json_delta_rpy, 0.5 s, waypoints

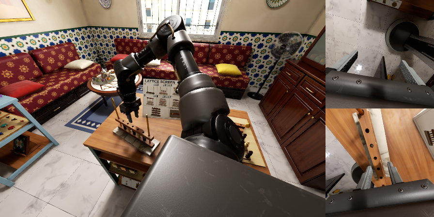R 471 -422 963, 1 0 -100, -9 -100 0, 40. L 377 88 1078, 0 0 -100, -97 -22 0, 110. Base. Head -62 40. Camera 92 -74 1442, 36 -68 -64, -88 -47 0

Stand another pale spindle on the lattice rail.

{"right": {"position": {"x": -158.7, "y": -119.6, "z": -1.5}, "rotation": {"roll": -0.2, "pitch": -1.5, "yaw": -3.7}}, "left": {"position": {"x": -0.9, "y": -1.0, "z": 0.6}, "rotation": {"roll": 0.1, "pitch": -0.1, "yaw": 0.0}}, "head": {"pan": 0.1, "tilt": 0.0}}
